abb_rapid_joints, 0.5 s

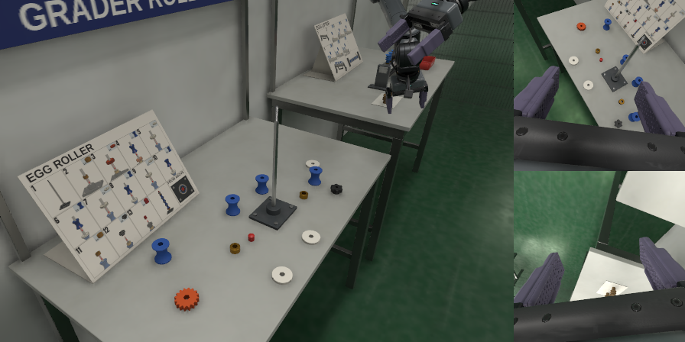R joints -15 -6 -51 76 13 -89 172, 84 63 963, -40 -8 -91, 69 -69 -24, 94. L joints 65 69 -112 127 6 -42 -101, 457 213 1241, 71 -27 -65, -35 -94 0, 94. Torso joints 786. Base. Camera 1204 645 1450, -53 -65 -55, -78 63 0
T_ROB_R: MoveAbsJ [-15.3,-6.1,-51.0,75.8,13.3,-89.2,171.5], vmax, fine, tool0;
T_ROB_R: g_MoveTo 94.0;
T_ROB_L: MoveAbsJ [65.4,68.7,-111.7,126.8,6.2,-41.6,-100.7], vmax, fine, tool0;
T_ROB_L: g_MoveTo 94.0;
Set_torso [786.1];
Set_base [0.0,0.0,0.0];

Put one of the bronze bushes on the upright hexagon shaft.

T_ROB_R: MoveAbsJ [-15.2,-6.1,-51.1,75.8,13.3,-89.2,171.5], vmax, fine, tool0;
Set_base [-12.4,100.6,-17.0];
